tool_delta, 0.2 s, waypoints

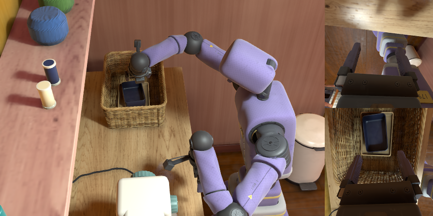R -113 949 1140, -12 82 56, 98 0 20, 68. L 91 1031 734, 0 100 0, -6 0 100, 68. Camera 1138, -2 70 71, 100 2 0

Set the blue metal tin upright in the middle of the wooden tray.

done
